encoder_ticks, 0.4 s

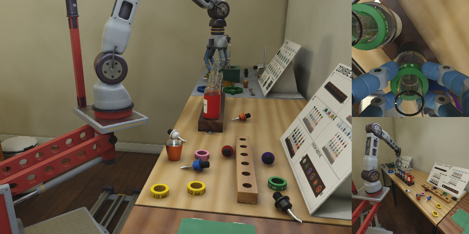R joints 17 14 111 0 55 62, 763 -139 177, 1 0 -100, 18 -98 0, 23, tips 20 -19 145, 18 19 146, -18 17 146, -18 -19 146. Torso joints 328. Base. Camera -188 -1155 400, 55 77 -31, 81 -58 -1
2243,2209,3307,2052,2672,2757,23,20,-19,145,18,19,146,-18,17,146,-18,-19,146,328,0,0,2048

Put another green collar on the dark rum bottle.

2243,2209,3307,2052,2672,2758,25,19,-20,144,18,21,145,-18,19,145,-18,-20,145,328,0,0,2048
